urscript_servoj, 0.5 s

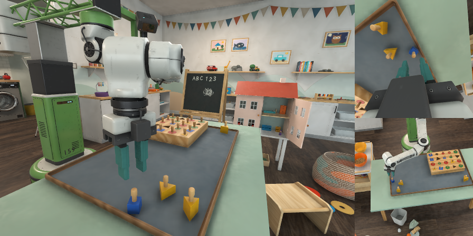R joints -3 77 83 69 -75 -91 -48, 802 -333 858, 0 0 -100, -30 -95 0, 32. Torso joints 364. Base. Camera 1018 -572 1050, -41 88 -24, 90 43 3
servoj([-0.0453, 1.3364, 1.4546, 1.2117, -1.3129, -1.5961, -0.8397])
rq_move(168)
set_torso([0.364])
set_base([0.000, 0.000, 0.0000])

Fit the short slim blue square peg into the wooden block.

servoj([-0.0450, 1.3122, 1.4643, 1.2004, -1.2918, -1.5734, -0.8319])
